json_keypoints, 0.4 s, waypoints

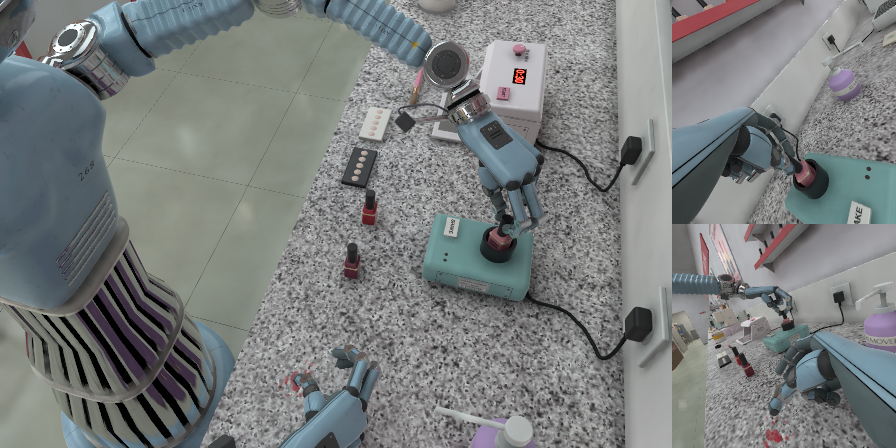R 544 -113 64, -57 63 -53, 72 69 6, 46, tips 16 58 128, 26 121 128, 7 121 128, -9 63 72, -21 61 63. L 753 176 134, 13 -3 -99, -76 64 -12, 5, tips 16 -80 126, 25 -104 127, 6 -99 126, -10 -65 58, -22 -62 51. Camera 668 -420 815, -19 59 -78, 96 28 -2
{"right": {"points": [611.6, -188.6, 127.8, 519.9, -135.7, 62.3, 567.5, -89.6, 66.4], "thumb": [16.2, 57.9, 127.7], "index": [26.0, 121.0, 127.9], "middle": [7.0, 120.7, 127.6], "ring": [-9.4, 62.9, 71.9], "little": [-20.6, 60.7, 62.6]}, "left": {"points": [737.7, 179.8, 252.6, 743.2, 183.6, 132.1, 762.3, 167.6, 135.1], "thumb": [16.2, -79.6, 125.8], "index": [25.3, -103.5, 127.0], "middle": [5.6, -98.8, 126.2], "ring": [-10.1, -64.5, 57.8], "little": [-22.0, -62.4, 50.9]}}

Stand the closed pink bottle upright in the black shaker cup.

{"right": {"points": [611.1, -189.0, 127.2, 519.5, -135.4, 62.0, 567.7, -89.3, 66.5], "thumb": [15.7, 57.2, 127.4], "index": [26.0, 120.8, 127.9], "middle": [7.0, 122.1, 127.6], "ring": [-9.6, 63.6, 71.4], "little": [-20.6, 61.1, 62.0]}, "left": {"points": [738.3, 180.8, 253.0, 745.7, 182.7, 132.8, 760.5, 169.5, 135.2], "thumb": [16.2, -80.6, 125.8], "index": [25.2, -102.5, 127.0], "middle": [5.6, -97.8, 126.2], "ring": [-10.1, -64.2, 58.0], "little": [-21.0, -61.8, 51.4]}}
